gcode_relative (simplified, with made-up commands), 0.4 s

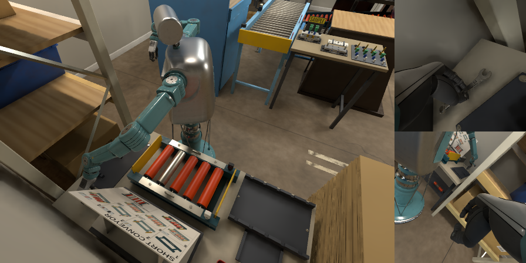R 288 -380 195, 0 0 -100, 31 95 0, 9, tips 17 30 106, 18 64 107, 7 44 75. L 476 615 9, -6 5 -100, -45 -89 -1, 10, tips 15 -34 125, 21 -58 126, 5 -59 125. Base. Camera -47 976 941, 0 -65 -76, -100 -1 1

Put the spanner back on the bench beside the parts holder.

T1 G91 G1 X0.0 Y0.0 Z0.0 A0.0 B0.0 C0.0 S8.5
T2 G91 G1 X0.0 Y0.0 Z0.0 A0.0 B0.0 C0.0 S18.9
T2 M100 (thumb) 0.0 7.2 0.4
T2 M100 (index) 0.2 -7.1 0.4
T2 M100 (middle) 0.0 -6.0 0.6
